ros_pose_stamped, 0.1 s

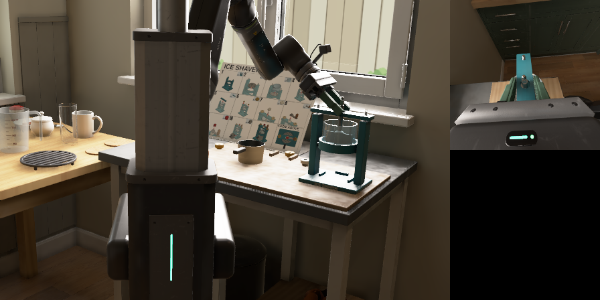R 286 -454 224, -50 -60 -62, -77 64 0, 35. Base. Camera -1136 -4 505, 96 -9 -27, -9 -100 3
pose: {position: {x: 0.2861, y: -0.4544, z: 0.2242}, orientation: {x: 0.384, y: -0.815, z: 0.182, w: 0.393}}
gripper: {position: 0.0355}
base: {forward: 0.0000, left: 0.0000, turn_left: 0.000}

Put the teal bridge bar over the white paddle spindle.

pose: {position: {x: 0.2863, y: -0.4542, z: 0.2194}, orientation: {x: 0.384, y: -0.815, z: 0.182, w: 0.393}}
gripper: {position: 0.0005}
